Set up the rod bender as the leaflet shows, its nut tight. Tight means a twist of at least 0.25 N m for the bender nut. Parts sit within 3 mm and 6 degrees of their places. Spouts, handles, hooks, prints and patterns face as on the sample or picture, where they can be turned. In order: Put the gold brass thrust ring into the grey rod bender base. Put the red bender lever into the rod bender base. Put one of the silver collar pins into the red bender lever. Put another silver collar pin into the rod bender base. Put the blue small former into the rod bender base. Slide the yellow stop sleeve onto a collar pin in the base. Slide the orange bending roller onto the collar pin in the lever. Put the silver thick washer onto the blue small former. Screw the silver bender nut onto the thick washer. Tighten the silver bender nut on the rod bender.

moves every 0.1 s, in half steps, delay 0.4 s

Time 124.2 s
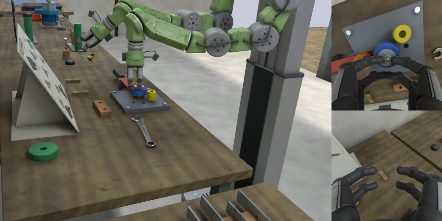C523 R415591629428567519525500597039t519473630i518528630m482527630r482472630e529560652 L475616579500600500491500400014t518515630i518485631m482494629r482506629e551568580

L517500506500610500500
L518500504501610502500
L521500500500610500500
L520500495500610500500
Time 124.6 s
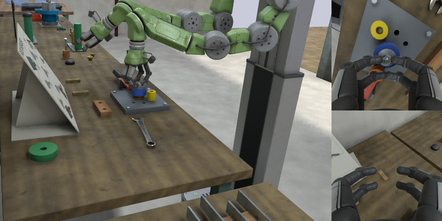C523 R415591629428567519525500597039t519473630i518528630m482527630r482472630e528560652 L476616582500600500420500440014t518514630i518485631m482494629r482506629e552571581

L518500492500610500500
L517500490500606500500
L515500489500592500500
L510500490500570500500
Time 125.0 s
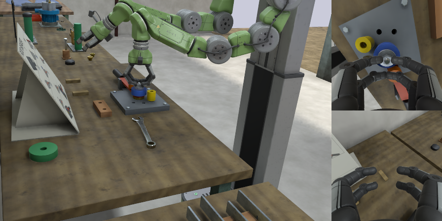C523 R415591629428567519525500597039t519473630i518528630m482527630r482472630e528560652 L480616582500600500402500519014t518515631i518485631m482494629r482506629e554575582

Re497498499 L508500493500538500500e495510496
L505498497501514497500e496504497
hold
L502500499500498500500t500494496i500510494m500507496r500492496
